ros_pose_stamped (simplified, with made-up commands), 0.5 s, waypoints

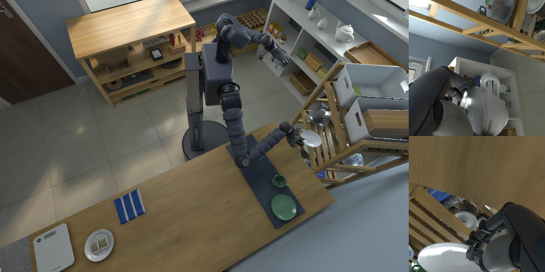R 544 -363 92, 96 -3 -26, -26 1 -97, 0, tips 15 39 124, 23 50 125, 6 53 125, -10 43 56, -22 41 51. L 528 225 182, 36 28 -89, -73 68 -8, 72, tips 15 -6 125, 21 -96 127, 4 -91 126, -12 -90 122, -28 -90 109. Base. Camera -145 -832 1201, 6 45 -89, 99 -11 1
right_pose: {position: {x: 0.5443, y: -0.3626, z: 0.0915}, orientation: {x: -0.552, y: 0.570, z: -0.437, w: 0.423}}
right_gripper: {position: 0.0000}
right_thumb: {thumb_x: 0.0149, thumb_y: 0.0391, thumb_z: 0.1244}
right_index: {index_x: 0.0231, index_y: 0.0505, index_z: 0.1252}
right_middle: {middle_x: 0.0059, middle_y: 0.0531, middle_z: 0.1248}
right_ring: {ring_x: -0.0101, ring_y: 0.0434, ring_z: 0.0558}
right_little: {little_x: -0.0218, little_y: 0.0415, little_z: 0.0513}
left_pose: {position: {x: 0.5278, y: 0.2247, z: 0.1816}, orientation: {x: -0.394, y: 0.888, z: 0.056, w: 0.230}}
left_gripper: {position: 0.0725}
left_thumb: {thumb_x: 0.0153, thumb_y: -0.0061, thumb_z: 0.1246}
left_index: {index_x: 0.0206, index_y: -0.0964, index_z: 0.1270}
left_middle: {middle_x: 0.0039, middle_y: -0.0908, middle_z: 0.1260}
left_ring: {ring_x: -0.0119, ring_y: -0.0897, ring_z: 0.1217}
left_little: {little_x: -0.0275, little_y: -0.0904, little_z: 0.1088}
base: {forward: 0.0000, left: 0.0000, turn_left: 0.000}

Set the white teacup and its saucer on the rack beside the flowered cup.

right_pose: {position: {x: 0.5444, y: -0.4241, z: 0.0500}, orientation: {x: -0.504, y: 0.609, z: -0.470, w: 0.393}}
right_thumb: {thumb_x: 0.0197, thumb_y: 0.0631, thumb_z: 0.1143}
right_index: {index_x: 0.0205, index_y: 0.0399, index_z: 0.1205}
right_middle: {middle_x: 0.0060, middle_y: 0.0477, middle_z: 0.1232}
right_ring: {ring_x: -0.0102, ring_y: 0.0437, ring_z: 0.0555}
right_little: {little_x: -0.0211, little_y: 0.0406, little_z: 0.0522}
left_pose: {position: {x: 0.5274, y: 0.2248, z: 0.1821}, orientation: {x: -0.394, y: 0.888, z: 0.056, w: 0.230}}
left_gripper: {position: 0.0571}
left_thumb: {thumb_x: 0.0147, thumb_y: -0.0251, thumb_z: 0.1236}
left_index: {index_x: 0.0197, index_y: -0.0942, index_z: 0.1280}
left_middle: {middle_x: 0.0041, middle_y: -0.0781, middle_z: 0.1243}
left_ring: {ring_x: -0.0113, ring_y: -0.0871, ring_z: 0.1216}
left_little: {little_x: -0.0279, little_y: -0.0917, little_z: 0.1080}
base: {forward: -0.0001, left: 0.0000, turn_left: 0.000}
